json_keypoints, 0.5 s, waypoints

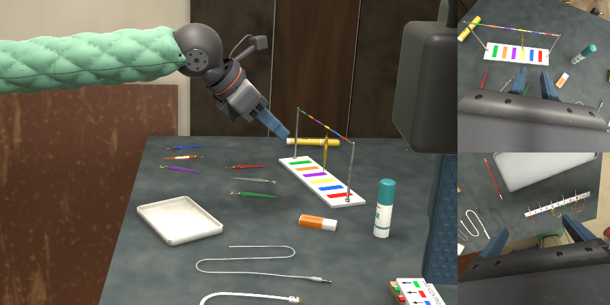R 671 116 320, 0 0 -100, 0 -100 0, 110. L 612 917 137, 68 24 -69, 29 -96 -5, 29. Camera 581 -64 457, -5 93 -35, 100 7 2
{"right": {"points": [670.7, 115.8, 440.1, 670.5, 180.5, 319.9, 670.5, 50.5, 320.2]}, "left": {"points": [529.9, 888.2, 219.8, 619.0, 893.7, 136.0, 604.9, 940.3, 138.2]}}

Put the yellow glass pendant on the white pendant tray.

{"right": {"points": [670.9, 115.5, 439.7, 670.8, 180.3, 319.7, 670.7, 50.3, 319.8]}, "left": {"points": [559.0, 929.3, 137.6, 668.6, 949.5, 86.8, 649.6, 994.3, 86.9]}}
